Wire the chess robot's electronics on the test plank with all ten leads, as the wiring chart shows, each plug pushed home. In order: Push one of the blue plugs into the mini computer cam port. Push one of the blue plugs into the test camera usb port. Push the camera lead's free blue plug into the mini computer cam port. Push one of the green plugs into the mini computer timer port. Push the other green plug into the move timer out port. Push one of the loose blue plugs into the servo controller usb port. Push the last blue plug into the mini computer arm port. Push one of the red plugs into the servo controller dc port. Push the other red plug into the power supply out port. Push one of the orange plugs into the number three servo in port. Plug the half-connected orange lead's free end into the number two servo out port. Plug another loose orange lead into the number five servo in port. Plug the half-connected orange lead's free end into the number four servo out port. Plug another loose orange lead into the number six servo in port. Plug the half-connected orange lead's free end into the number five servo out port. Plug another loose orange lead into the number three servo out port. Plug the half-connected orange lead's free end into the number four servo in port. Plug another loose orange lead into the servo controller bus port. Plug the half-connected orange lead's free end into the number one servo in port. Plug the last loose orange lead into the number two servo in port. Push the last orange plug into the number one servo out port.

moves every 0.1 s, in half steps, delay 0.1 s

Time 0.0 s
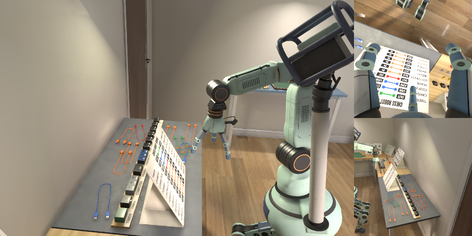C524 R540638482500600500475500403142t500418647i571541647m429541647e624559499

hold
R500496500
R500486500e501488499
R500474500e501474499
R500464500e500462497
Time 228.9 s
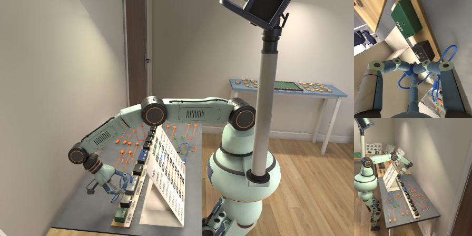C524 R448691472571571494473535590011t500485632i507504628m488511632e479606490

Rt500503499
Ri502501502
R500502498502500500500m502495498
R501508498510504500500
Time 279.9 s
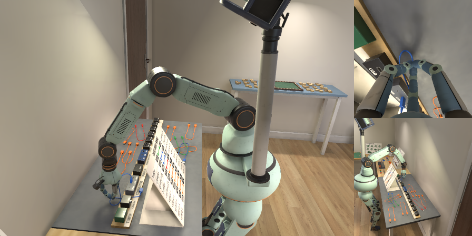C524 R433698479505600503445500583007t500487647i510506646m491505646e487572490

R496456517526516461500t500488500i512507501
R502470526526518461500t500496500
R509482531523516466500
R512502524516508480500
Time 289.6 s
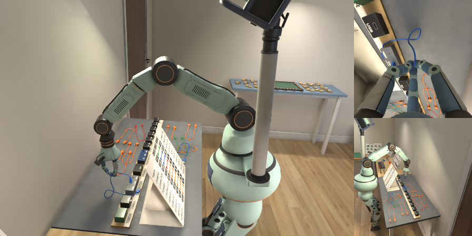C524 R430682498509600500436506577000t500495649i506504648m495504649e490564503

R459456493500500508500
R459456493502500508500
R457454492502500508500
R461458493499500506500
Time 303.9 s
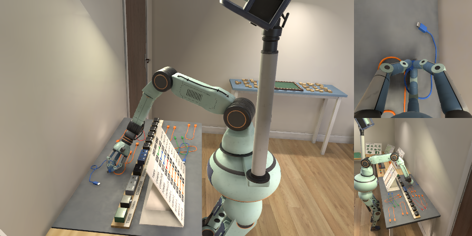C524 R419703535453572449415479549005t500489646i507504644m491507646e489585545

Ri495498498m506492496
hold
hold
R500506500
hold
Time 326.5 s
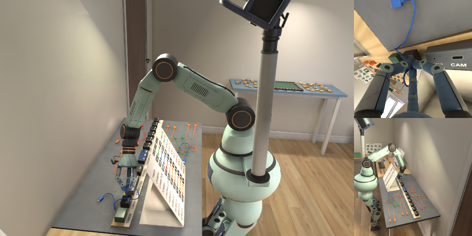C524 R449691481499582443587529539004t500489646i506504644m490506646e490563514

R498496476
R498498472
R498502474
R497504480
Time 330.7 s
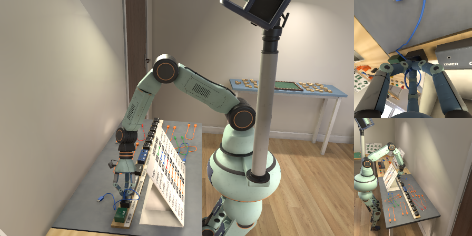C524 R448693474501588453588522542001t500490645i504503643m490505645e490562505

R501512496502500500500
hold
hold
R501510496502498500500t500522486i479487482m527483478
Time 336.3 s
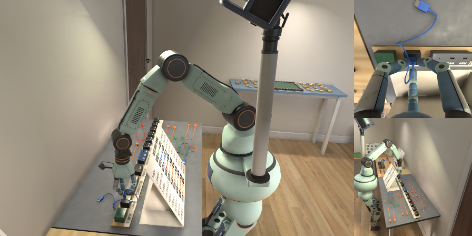C524 R448687472499600500557500582016t500485647i515508647m486508647e497555488

R500504500t500502499i498499499m503498499
R500506500i498498500
R500508500
R500510500
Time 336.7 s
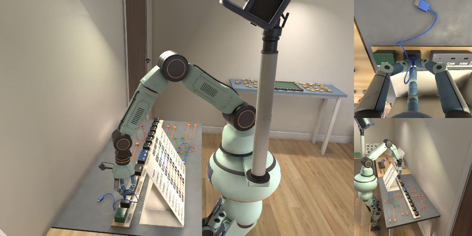C524 R448688472499600500557500582009t500488646i511507646m490506646e497556488

R500510500t500500501
R502512500t500501500i497498498m502498499
R502516500t500504498i493496496m507496496
R502518501502500500500
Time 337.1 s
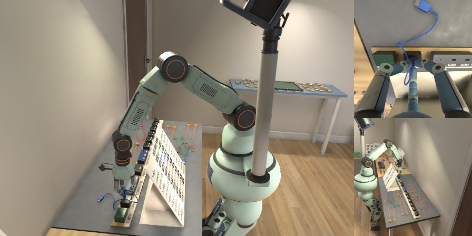C524 R448689472499600500557501582006t500489646i510506646m490505646e496556487

R504518501m506497497
Rt500504499i493496497m506496497
Rt500504499i492496497m507496496
R502510501i491496496m508496495
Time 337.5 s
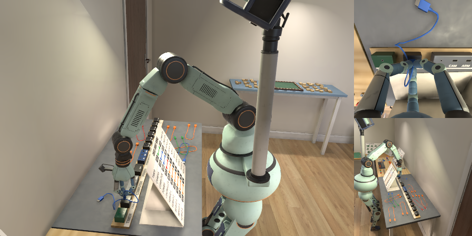C524 R448690472498600500557501582003t500491645i509504645m491504645e496557487

Rt500505498i491495495m509496495
R502504501t500502499i494497497m506498497
R502496501t500494501i503502500m497502500
R502486501t500488501i510507501m490506501
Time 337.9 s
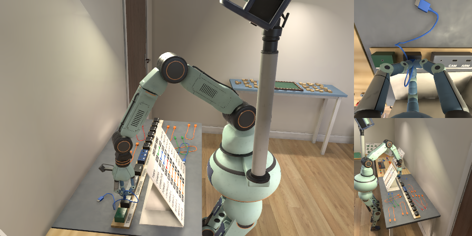C524 R448690472499600501557500582003t500490645i509504645m491504645e496557487

R502478500t500487502i511508502m488507502
R500470500
R500464500m496503501
R500454500t500499500i502501500
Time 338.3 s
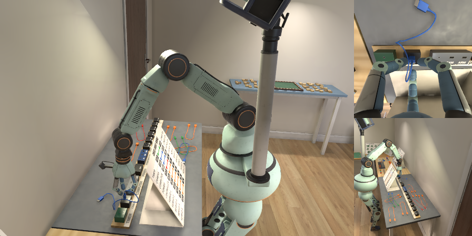C524 R448685472499600501557500582028t500477647i519511647m481511647e499552488

R502446500
R500446500
R500452500
R500470498
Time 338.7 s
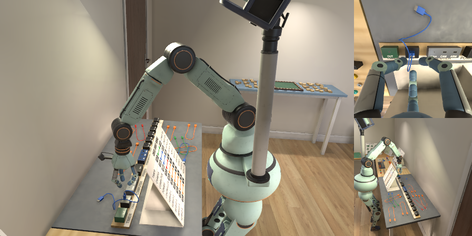C524 R449673472499600501557500582030t500477647i520512647m481511647e505546490

R500490498
hold
hold
R496478501500492500500t500499500i501500500m498501500
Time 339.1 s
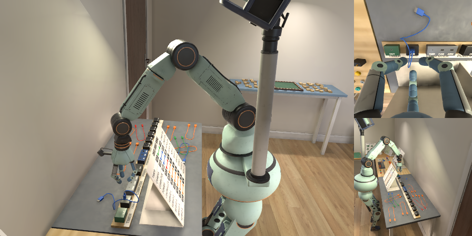C524 R449671472499600501557500582030t500477647i520512647m481511647e505545490

R490462502500482500500
R479482505498464500500
R470516505498446500500
R468530505498440500500
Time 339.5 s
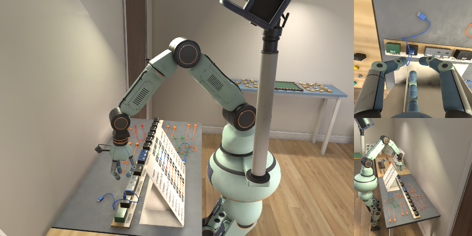C524 R445667472499600500539501592032t500476647i521512647m479512647e505545491

R470528505498438500500
R474524504499438502500
R476524504499438502500
R478522503499438502500
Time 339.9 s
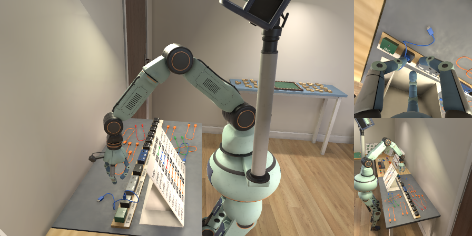C524 R439673473498600498493502600032t500476647i521512647m479512647e500551491

R479524505499438502500
R479522505499438504500
R479522505499438504500
R478522503499438504500
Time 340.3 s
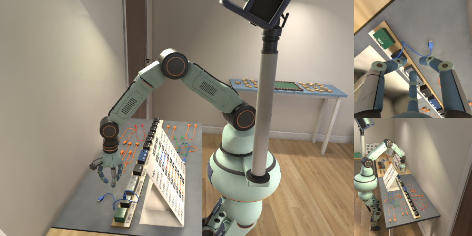C524 R434678474497600497449502586032t500476647i521512647m479512647e496556492

R480524503499438502500
R478524503499438504500
R476524504499436504500
R475526506499436504500
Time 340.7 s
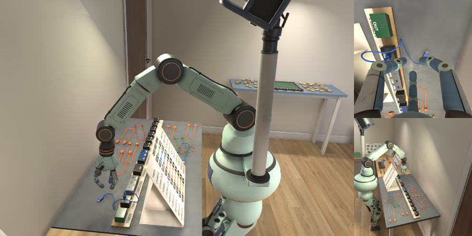C524 R429683475497600495415500553032t500476647i521512647m479512647e492562492

R475528506499438504500
R474534504499438506500
R476540504499442506500
R486548501499458504500
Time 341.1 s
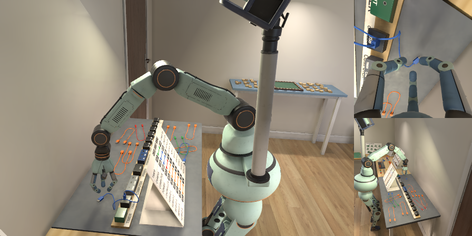C524 R424689476496600493400497509032t500476647i521512647m479512647e488569493

R494548501500478502500
R498530500500492502500
R500512500
hold
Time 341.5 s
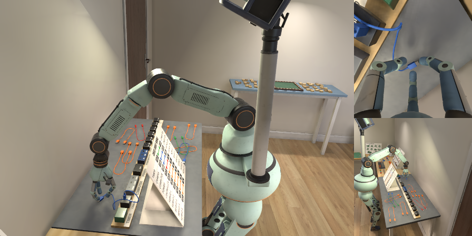C524 R422697476496600492400495493032t500476647i521512647m479512647e485574493

hold
Rt500502501i502501500m502499501
hold
Rt500502501i502501500
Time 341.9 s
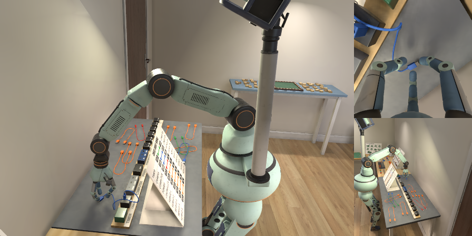C524 R422697476496600492400495494031t500477648i522512647m480512648e485574493

Rt500504500i502502500m502499500
Rt500504500i502502500m503498500
Rt500505499i502502500
Rt500504499i503501500m503498500
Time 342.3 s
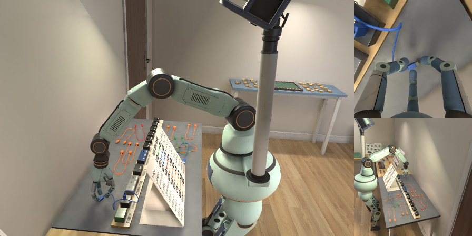C524 R422697476496600492400495494028t500482648i524514647m482510648e485574493

Ri503501500m504498499
Ri503501500
Ri502501500
hold
hold
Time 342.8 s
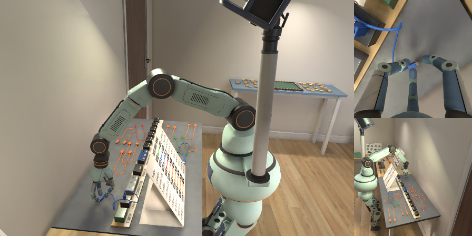C524 R422697476496600492400495494026t500484647i527516647m486508647e485574493

R493508522498500500500
R485516542496502501500
R488520536
R494522518
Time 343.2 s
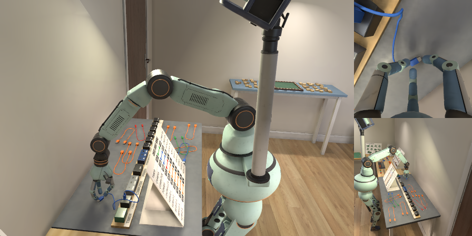C524 R420700482495599491400495495026t500484647i528516647m486508647e484577497

R499518504
R500514500
R500512500
R500508500
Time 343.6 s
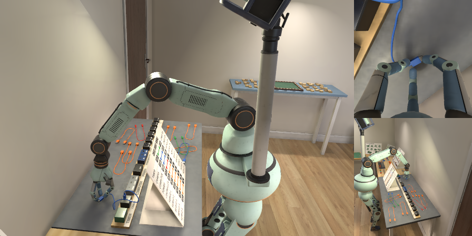C524 R420704483495599491400495495026t500484647i528516647m486508647e483579497

R500504500
hold
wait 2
R500500502
hold
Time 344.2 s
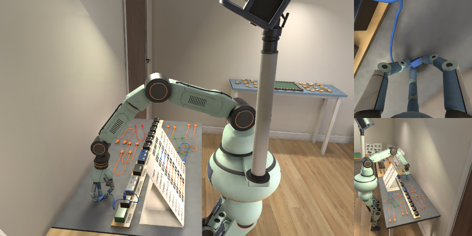C524 R420704483495599491400495495026t500484647i528516647m486508647e483580497

R500502502
hold
hold
hold
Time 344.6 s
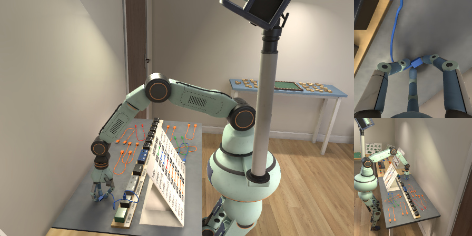C524 R420704483495599491400495495026t500484647i528516647m486508647e483580497

hold
R500504500
hold
R500504500m501499500
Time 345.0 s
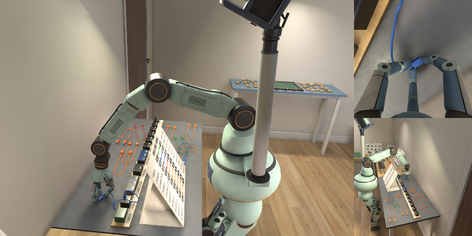C524 R420704483495599491400495495026t500485647i528516647m486508647e483580497

hold
hold
hold
R500504498505500497500
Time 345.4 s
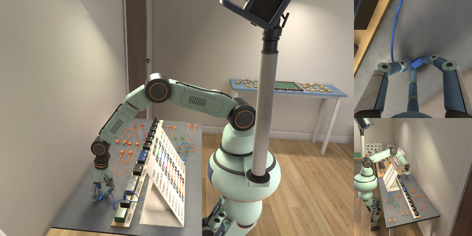C524 R420704483495599491400495495025t500485647i528516647m487507647e483580497

R500504498509500496500t500499501
R500504498507500496500
Rm499501500
Rt500499500
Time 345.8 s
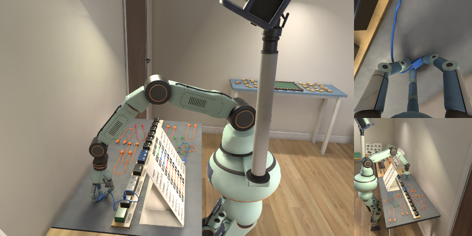C524 R420705483498600495400497494025t500485647i528516647m487507647e482581495

Ri500501500
Rt500499499
hold
R500500500t500499500
hold
Rt500500501i499499501
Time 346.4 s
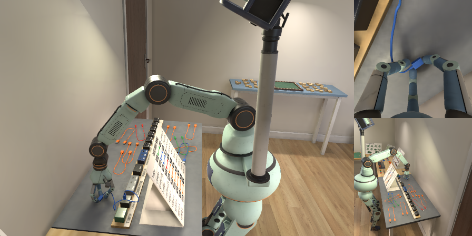C524 R420705483498600495400497494027t500484647i528516647m487508646e483581495

hold
Rt500501500i499498500
Rt500503500i499498500m502499500
hold
Rt500503500i500499499
Rt500503500i501500499m502499500
Rt500503500m502498500
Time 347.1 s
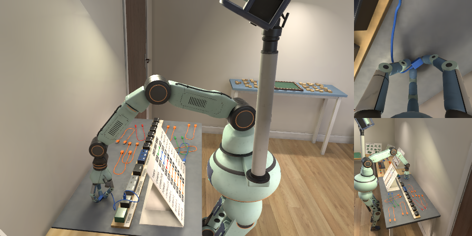C524 R420704483498600495400497495024t500486647i528515647m488508647e483581495

Rt500503500i501501500
Rt500503500
Rt500504499m502498500
Rt500505499i498501501
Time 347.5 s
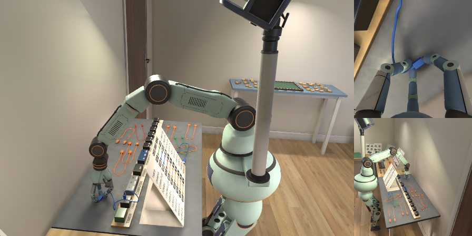C524 R420704483498600495400498495022t500488648i529516646m489506647e483581495

hold
Rt500501499i498499500m504499499
Rt500498499i497497499
Ri497496499m505499498
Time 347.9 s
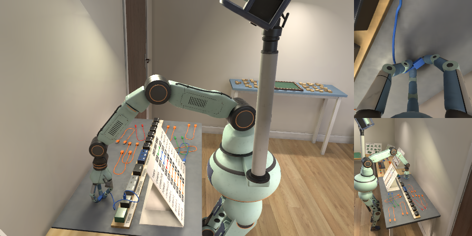C524 R420704483498600495400497494021t500490647i529517647m489506648e483581495

Rt500501499i499498499m505498498
Rt500504499i501499499m504499499
Ri502501500m504500500
Ri502502500
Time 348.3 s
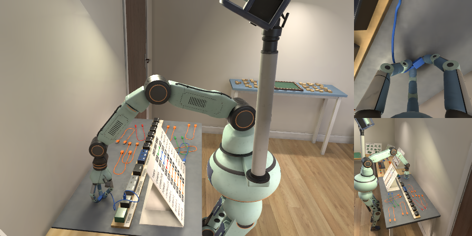C524 R420704483498600495400497495020t500490647i530517647m491505647e483581495

Rt500503500i501503501
Rt500503500i501504501
Ri500501500
hold
